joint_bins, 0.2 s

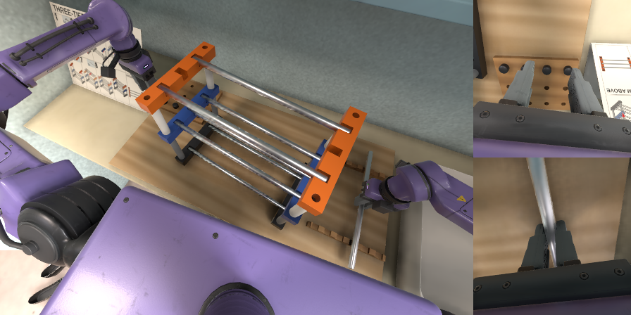R joints 121 79 38 130 56 83 31, 367 -307 42, 0 0 -100, -9 -100 0, 15. L joints 137 81 43 101 -49 -107 38, 460 459 174, 0 0 -100, 23 97 0, 49. Torso joints 738. Base. Head 20 64. Camera 109 21 633, 41 15 -90, 34 -94 0

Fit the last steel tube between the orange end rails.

146 138 134 135 130 155 113 0 128 128 128 128 128 128 128 132 128 128 128 128 128 128
